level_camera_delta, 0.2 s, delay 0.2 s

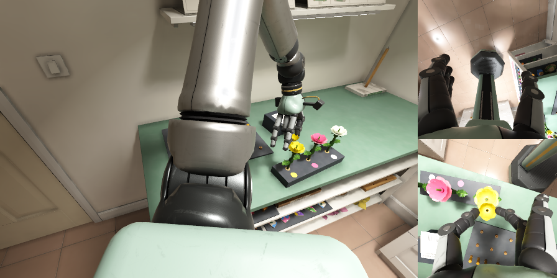R 292 414 501, 22 94 -28, -76 -2 -65, 28, tips 0 -24 145, 23 89 140, 0 22 146, -23 87 141. L -434 311 -89, 0 100 0, 7 0 100, 126, tips 0 76 145, 23 -74 147, 0 -74 147, -23 -74 147. Base. Head -86 41. Camera 604, 0 65 76, 100 0 0

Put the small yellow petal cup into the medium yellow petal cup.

R514504485499500501485t500504499i500504496m500493498r500500500 L500500500 B500500500
